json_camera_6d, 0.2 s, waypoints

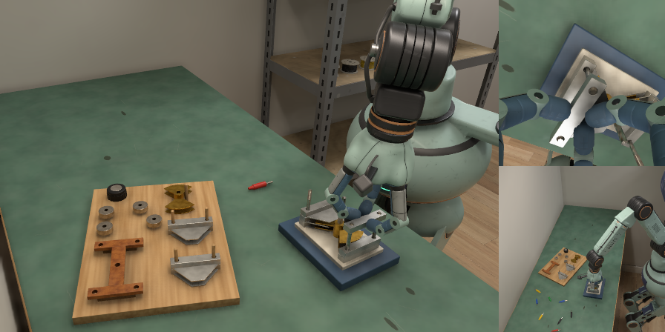R 165 81 679, -10 83 54, -52 -51 68, 12, tips 0 -19 133, 8 7 131, -9 7 131. Base. Camera 497, 3 -86 -52
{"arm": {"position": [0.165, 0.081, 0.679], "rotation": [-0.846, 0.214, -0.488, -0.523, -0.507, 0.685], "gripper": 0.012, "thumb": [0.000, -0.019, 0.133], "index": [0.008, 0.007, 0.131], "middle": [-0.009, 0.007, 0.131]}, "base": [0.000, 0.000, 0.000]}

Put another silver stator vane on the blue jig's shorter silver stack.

{"arm": {"position": [0.165, 0.085, 0.682], "rotation": [-0.846, 0.213, -0.489, -0.523, -0.506, 0.686], "gripper": 0.000, "thumb": [0.000, -0.015, 0.131], "index": [0.007, 0.004, 0.130], "middle": [-0.007, 0.004, 0.129]}, "base": [0.000, 0.000, 0.000]}
